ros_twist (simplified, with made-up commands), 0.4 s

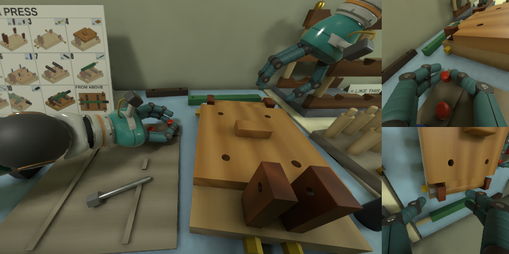R 502 -221 107, 14 38 -91, 6 92 39, 76, tips 0 -47 145, 12 46 147, -12 46 147. L 468 57 33, 67 -64 -38, -75 -57 -35, 17, tips 0 18 145, 12 -16 146, -12 -16 146. Base. Head 0 40. Camera 193 0 243, 77 0 -64, 0 -100 0

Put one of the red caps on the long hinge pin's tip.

right_twist: {linear: {x: 0.000, y: 0.000, z: 0.000}, angular: {x: 0.00, y: 0.00, z: 0.00}}
right_gripper: {position: 0.076}
right_thumb: {thumb_x: 0.000, thumb_y: 0.000, thumb_z: 0.000}
right_index: {index_x: 0.000, index_y: 0.000, index_z: 0.000}
right_middle: {middle_x: 0.000, middle_y: 0.000, middle_z: 0.000}
left_twist: {linear: {x: 0.000, y: 0.000, z: 0.000}, angular: {x: 0.00, y: 0.00, z: 0.00}}
left_gripper: {position: 0.013}
left_thumb: {thumb_x: 0.000, thumb_y: 0.000, thumb_z: 0.000}
left_index: {index_x: 0.000, index_y: 0.014, index_z: 0.000}
left_middle: {middle_x: 0.000, middle_y: 0.014, middle_z: 0.000}
cmd_vel: {linear: {x: 0.000, y: 0.000}, angular: {z: 0.000}}
head: {pan: 0.00, tilt: 0.00}
